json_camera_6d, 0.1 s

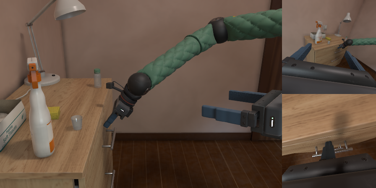R -133 119 1127, -61 75 28, 0 -35 94, 0. L 159 17 557, -77 -13 62, 63 -23 74, 110. Camera 637, 0 -94 -35
{"right": {"position": [-0.133, 0.119, 1.127], "rotation": [-0.796, -0.566, -0.214, -0.003, -0.351, 0.936], "gripper": 0.000}, "left": {"position": [0.159, 0.017, 0.557], "rotation": [-0.052, -0.964, -0.261, 0.634, -0.234, 0.737], "gripper": 0.110}}

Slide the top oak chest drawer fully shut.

{"right": {"position": [-0.146, 0.117, 1.127], "rotation": [-0.789, -0.574, -0.217, -0.001, -0.352, 0.936], "gripper": 0.000}, "left": {"position": [0.160, 0.017, 0.557], "rotation": [-0.050, -0.964, -0.261, 0.634, -0.232, 0.738], "gripper": 0.110}}
